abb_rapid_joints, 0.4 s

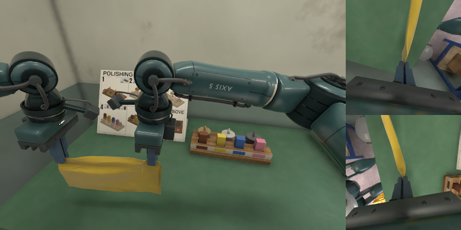R joints 98 17 -80 103 -81 95 8, 387 12 187, 2 8 -100, 98 -18 1, 2. L joints 115 50 -103 111 -78 97 -40, 419 233 185, 2 14 -99, -99 17 1, 3. Torso joints 321. Base. Head -6 31. Camera 119 -9 472, 85 -9 -52, -10 -99 0
T_ROB_R: MoveAbsJ [97.6,16.7,-80.3,102.6,-81.3,95.0,7.9], vmax, fine, tool0;
T_ROB_R: g_MoveTo 2.4;
T_ROB_L: MoveAbsJ [115.1,49.6,-103.1,111.1,-77.8,96.7,-40.4], vmax, fine, tool0;
T_ROB_L: g_MoveTo 2.5;
Set_torso [321.1];
Set_base [0.0,0.0,0.0];
Set_head [-5.8,31.5];

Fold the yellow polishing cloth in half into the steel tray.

T_ROB_R: MoveAbsJ [97.6,16.8,-80.3,102.7,-81.2,95.0,7.9], vmax, fine, tool0;
T_ROB_R: g_MoveTo 0.7;
T_ROB_L: MoveAbsJ [115.2,49.5,-103.1,111.1,-77.8,96.7,-40.2], vmax, fine, tool0;
T_ROB_L: g_MoveTo 1.4;
Set_base [2.3,-7.5,-2.1];
Set_head [-5.7,31.6];
